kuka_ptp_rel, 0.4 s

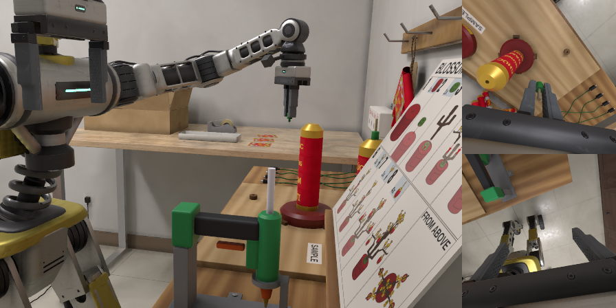R joints 125 60 -80 124 -51 111 -106, 275 -220 353, 0 0 -100, 0 -100 0, 110. L joints 106 68 -84 83 94 -111 -125, 436 438 284, 0 0 -100, -64 77 0, 12. Torso joints 414. Base. Camera 643 -654 392, -31 93 -20, 95 33 2

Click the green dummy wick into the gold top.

R: PTP_REL {A1 0.16, A2 -0.21, A3 0.06, A4 -0.13, A5 0.17, A6 0.09, A7 0.15}
L: PTP_REL {A1 5.12, A2 -14.71, A3 -6.07, A4 -13.61, A5 2.69, A6 1.19, A7 1.19}
L: GRIP(0.0)
SET_torso({t1 -1.0})
